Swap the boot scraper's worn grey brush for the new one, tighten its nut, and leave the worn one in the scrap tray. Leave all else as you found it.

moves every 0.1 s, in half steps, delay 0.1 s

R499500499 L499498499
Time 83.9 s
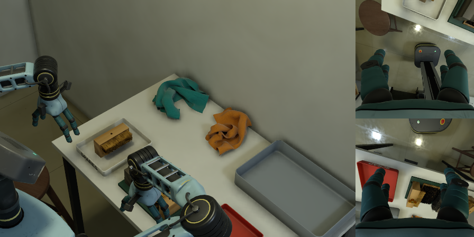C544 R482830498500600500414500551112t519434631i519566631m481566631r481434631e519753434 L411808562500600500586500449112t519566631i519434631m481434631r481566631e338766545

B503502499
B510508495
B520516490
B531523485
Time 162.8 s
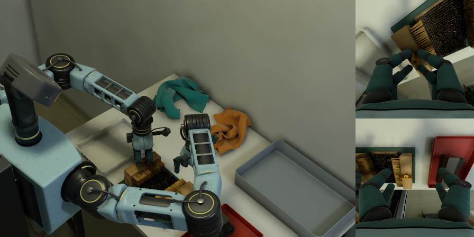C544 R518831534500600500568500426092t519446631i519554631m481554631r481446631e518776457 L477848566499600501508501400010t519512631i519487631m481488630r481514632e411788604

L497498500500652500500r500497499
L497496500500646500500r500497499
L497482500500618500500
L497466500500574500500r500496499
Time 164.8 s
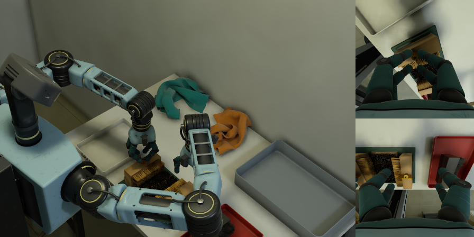C544 R518831534500600500568500426092t519446631i519554631m481554631r481446631e518776457 L477843566500600500594500535008t519512631i519488631m481488630r481512631e411785604

L497530500500506500500
L497520500500578500500
L497508500500626500500
L497502500500646500500
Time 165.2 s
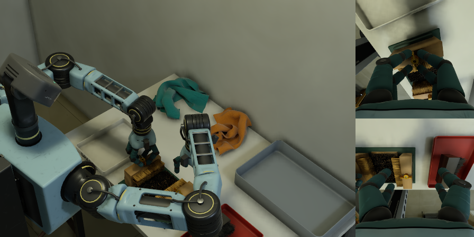C544 R518831534500600500568500426092t519446631i519554631m481554631r481446631e518776457 L477848566500600500596501529010t519512631i519487631m481488630r481513631e411787604

L497500500500650500500
L497500500499652499500
L497500500499652499500
L497500500499652499500
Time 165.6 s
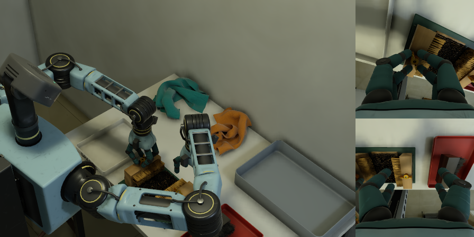C544 R518831533500600500568500426092t519446631i519554631m481554631r481446631e518776457 L477848566499600500583500444010t519512631i519487631m481488630r481513631e411787604

L497500500500652500500r500498500
L497500500500652500500i500502499
L497498500500652500500
L497498500500652500500r500498500
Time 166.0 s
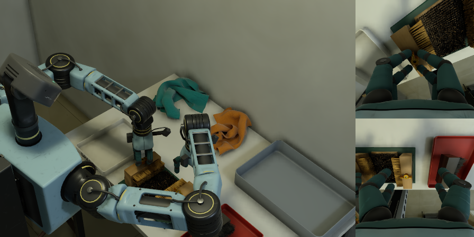C544 R518831534500600500568500426092t519446631i519554631m481554631r481446631e518776457 L477848566499600500508500400009t519512631i519487631m481488630r481513631e411787604

L497500500499652499500
L497500500499644499500
L497500500499602499500
L497498500500556500500i500502500
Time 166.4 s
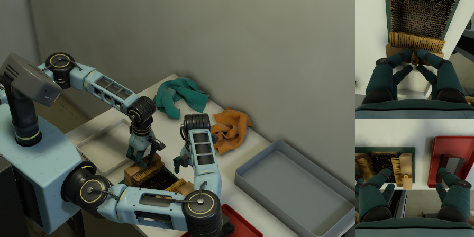C544 R518831534500600500568500426092t519446631i519554631m481554631r481446631e518776457 L477848566500600500430500429009t519512631i519487631m481488630r481513632e411787604

hold
Lr500498499
L497500500i500503499
Lr500497499
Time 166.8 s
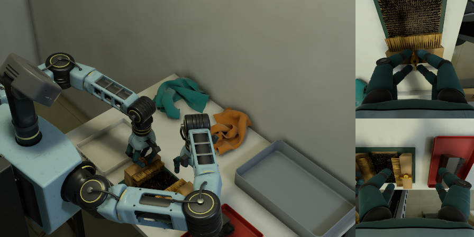C544 R518831534500600500568500426092t519446631i519554631m481554631r481446631e518776457 L477848566499600500419500441009t519512631i519487631m481488630r481513632e411787604

hold
hold
hold
L497480500501516499500r500498499
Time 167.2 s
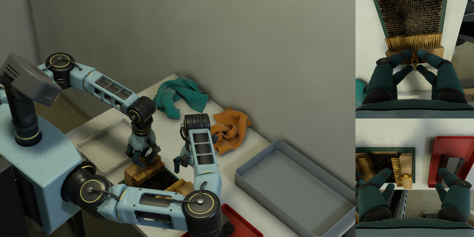C544 R518831534500600500568500426092t519446631i519554631m481554631r481446631e518776457 L477848566499600500420500441009t519512631i519488631m481488630r481512631e411787604

L497464500501520499500
L497466500500476500500
L496480499500418500500
L497492500500374500500i500499500r500501500
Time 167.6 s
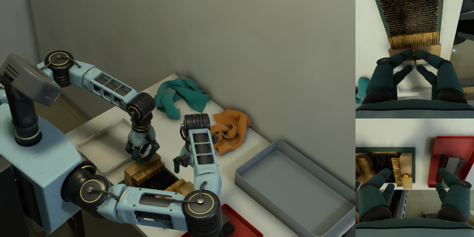C544 R518831534500600500568500426092t519446631i519554631m481554631r481446631e518776457 L477844566500600501421500438007t519512631i519489631m481488630r481511631e411785604

L497498500500356500500
L497498500500350500500e503490497
L497498500500348500500
L497498500501348499500
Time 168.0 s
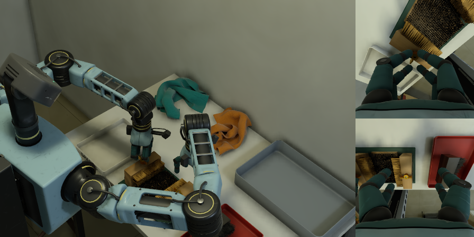C544 R518831534500600500568500426092t519446631i519554631m481554631r481446631e518776457 L477843566499600500493500400008t519512631i519488631m481488630r481512631e411784604

L497500500501348499500
L497500500501348499500
L497500500500348500500
L497498500500348500500
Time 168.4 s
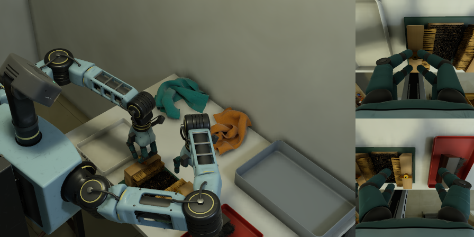C544 R518831534500600500568500426092t519446631i519554631m481554631r481446631e518776457 L477843566500600500574500432008t519512631i519488631m481488630r481512631e411783604

L497498500500348500500
L497498500500348500500
L499502499500354500500
L497518497500382500500
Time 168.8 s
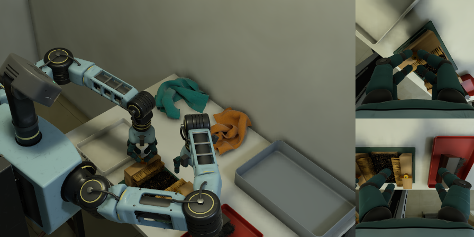C544 R518831534500600500568500426092t519446631i519554631m481554631r481446631e518776457 L477843566500600500599500515008t519512631i519488631m481488630r481512631e411782604

L496532499500426500500
L497530500500504500500
L497518500500578500500
L497506500500626500500
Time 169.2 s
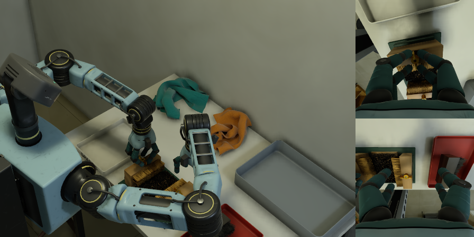C544 R518831534500600500568500426092t519446631i519554631m481554631r481446631e518776457 L477848566499600499589501546009t519512631i519487631m481488630r481513631e411784604

L497502500500646500500r500499500
L497500500499650499500
L497500500499652499500
L497500500499652499500r500498500
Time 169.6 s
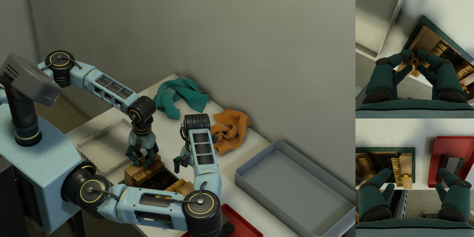C544 R518831534500600500568500426092t519446631i519554631m481554631r481446631e518776457 L477848566499600500593501464009t519512631i519487631m481488630r481514631e411785604

L497500500500652500500
L497500500501652499500i500501501
L497500500500652500500r500497500
L497500500500652500500r500497499
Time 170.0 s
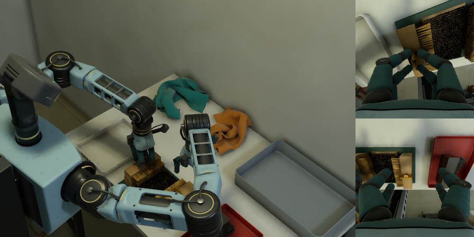C544 R518831534500600500568500426092t519446631i519554631m481554631r481446631e518776457 L477848566499600500530500405010t519512631i519486631m481488630r481514632e411785604

L497500500500652500500
L497500500499652499500i500502499
L497496500499648499500
L497480500500618500500
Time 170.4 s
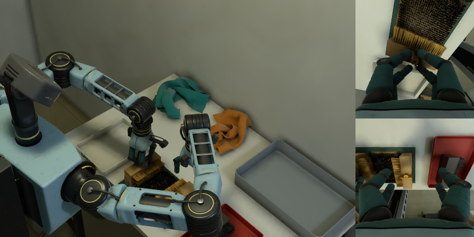C544 R518831533500600500568500426092t519446631i519554631m481554631r481446631e518776457 L477848566500600500445500417009t519512631i519487632m481488630r481513631e411786604

L497466500500574500500i500502499
L497468500500496500500
L497480500500424500500
L497492500500374500500r500499500
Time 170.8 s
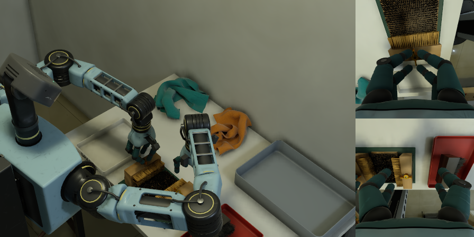C544 R518831534500600500568500426092t519446631i519554631m481554631r481446631e518776457 L477844566500600500421500438008t519512631i519488631m481488630r481512631e411784604

L497498500500354500500i500499500r500501500
L497500500500350500500
L497500500500348500500
L497498500500348500500
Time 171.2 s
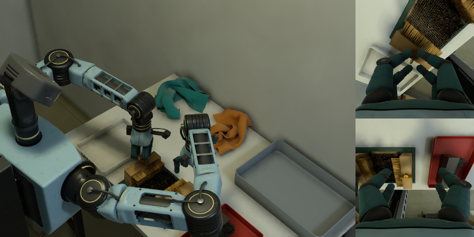C544 R518831534500600500568500426092t519446631i519554631m481554631r481446631e518776457 L477844566499600500493500400009t519512631i519488631m481488630r481512631e411783604

L497498500500348500500e503488497
L497498500500348500500
L499498499500348500500
L497500497500348500500
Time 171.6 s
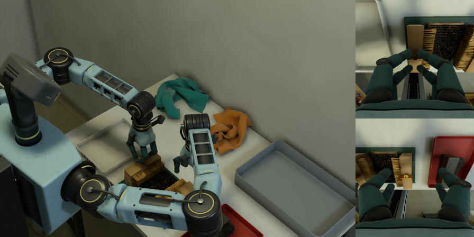C544 R518831534500600500568500426092t519446631i519554631m481554631r481446631e518776457 L477843566499600499574500433009t519512631i519487631m481488630r481512631e411782604

L497500500500348500500
L497500500500348500500
L497502500500354500500
L497516500500382500500
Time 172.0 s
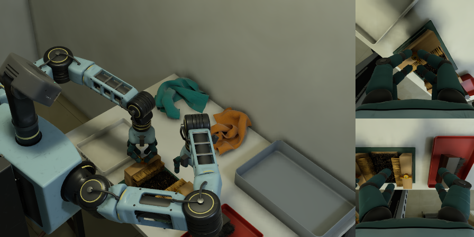C544 R518831534500600500568500426092t519446631i519554631m481554631r481446631e518776457 L477844566500600499599500516009t519512631i519487631m481488630r481512631e411781604

L497530500500426500500
L497530500501504501500
L497520500500578500500
L499506499500626500500
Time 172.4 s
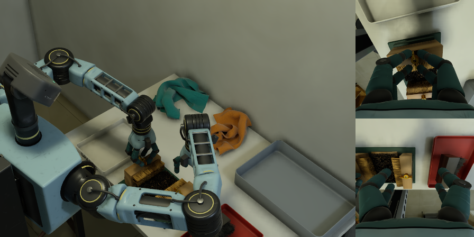C544 R518831534500600500568500426092t519446631i519554631m481554631r481446631e518776457 L477848566500600500589500546010t519512631i519487631m481488630r481513631e411782604

L497500500500646500500i500501500
L496500499500650500500
L497500500500652500500r500499500
L497500500499652499500i500502499
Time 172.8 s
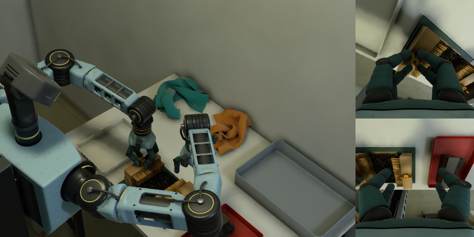C544 R518831534500600500568500426092t519446631i519554631m481554631r481446631e518776457 L477848566499600500593501464010t519512631i519486631m481488630r481514631e411783604

L497500500499652499500
L497500500499652499500r500498500
L497500500501652499500i500503500
L497500500501652499500r500497500
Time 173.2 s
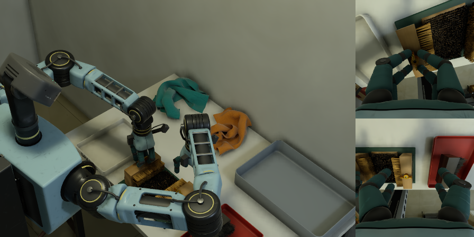C544 R518831534500600500568500426092t519446631i519554631m481554631r481446631e518776457 L477848566499600500530500405010t519512631i519487631m481488630r481514632e411784604

L497500500500652500500r500497499
L497500500500652500500i500502499
L497500500500644500500i500502499
L497498500500604500500
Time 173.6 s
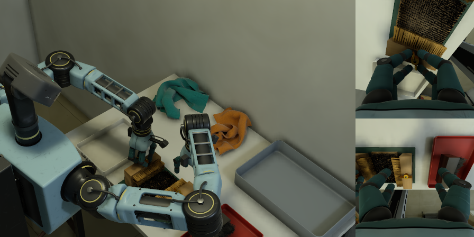C544 R518831534500600500568500426092t519446631i519554631m481554631r481446631e518776457 L477848566500600501445500417009t519512631i519488631m481488630r481513631e411785604

Lr500498499
L497498500500520500500
hold
hold
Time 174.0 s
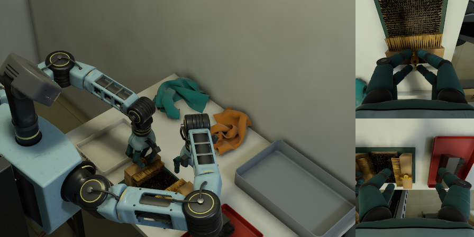C544 R518831534500600500568500426092t519446631i519554631m481554631r481446631e518776457 L477848566500600501420500440008t519512631i519488631m481488630r481513631e411785604

hold
L497480500500516500500
L497464500500520500500i500501499
L497466500500478500500
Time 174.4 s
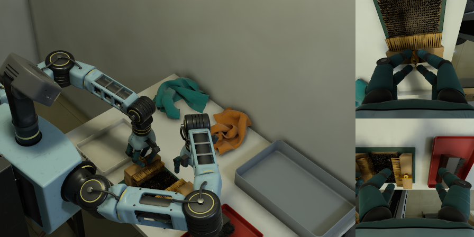C544 R518831534500600500568500426092t519446631i519554631m481554631r481446631e518776457 L477847566500600501417500444008t519512631i519488631m481488630r481513631e411785604

L496480499500418500500
L499492499500374500500i500499500r500501500
L499498499500354500500
L497500500500350500500i500499501
